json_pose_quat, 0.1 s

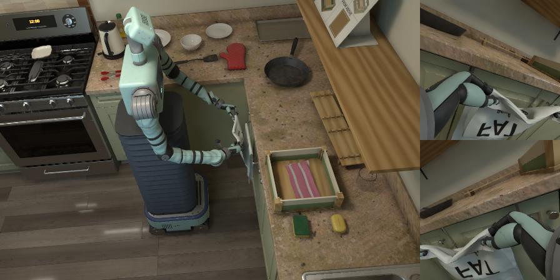R 443 -75 860, 22 90 -36, 97 -24 0, 0, tips 13 34 105, 18 41 105, 4 40 106. L 442 120 861, 24 -90 -36, -97 -25 0, 0, tips 14 -35 105, 19 -44 106, 5 -40 105. Base. Camera 325 -1389 2421, -2 65 -76, 100 -5 -7
{"right": {"position": [0.443, -0.075, 0.860], "rotation": [0.348, -0.650, -0.508, -0.445], "gripper": 0.000, "thumb": [0.013, 0.034, 0.105], "index": [0.018, 0.041, 0.105], "middle": [0.004, 0.040, 0.106]}, "left": {"position": [0.442, 0.120, 0.861], "rotation": [0.345, 0.653, -0.504, 0.447], "gripper": 0.000, "thumb": [0.014, -0.035, 0.105], "index": [0.019, -0.044, 0.106], "middle": [0.005, -0.040, 0.105]}, "base": [0.000, 0.000, 0.000]}

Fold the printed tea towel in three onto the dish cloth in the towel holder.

{"right": {"position": [0.443, -0.075, 0.863], "thumb": [0.016, 0.061, 0.092], "index": [0.016, 0.023, 0.096], "middle": [0.004, 0.030, 0.100]}, "left": {"position": [0.443, 0.120, 0.863], "thumb": [0.016, -0.062, 0.093], "index": [0.015, -0.025, 0.097], "middle": [0.004, -0.032, 0.101]}}
